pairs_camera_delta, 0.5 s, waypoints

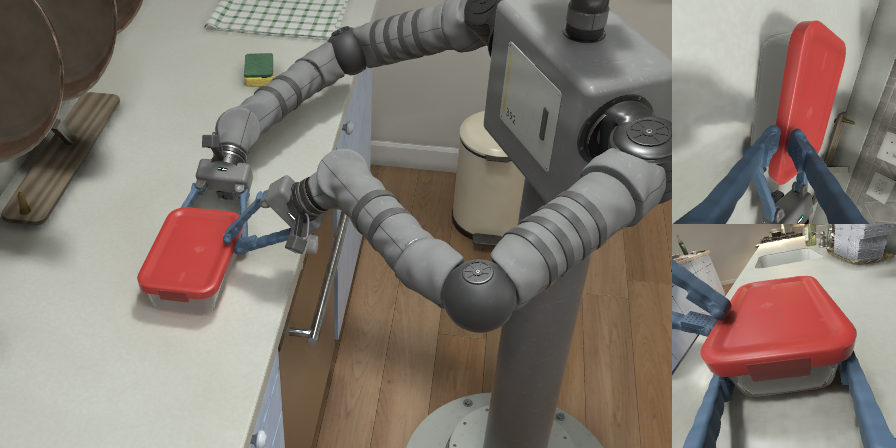R -235 30 1727, -17 86 -48, -98 -12 14, 121. L -172 27 1647, -75 40 53, -64 -65 -41, 11. Camera 1171, -1 -76 -65

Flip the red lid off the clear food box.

R: position x=+5 y=+6 z=+3 rotation rx=+1.0 ry=-1.2 rz=+0.4 grip=-21 | L: position x=-3 y=+21 z=-16 rotation rx=+0.1 ry=-0.2 rz=-0.1 grip=+31
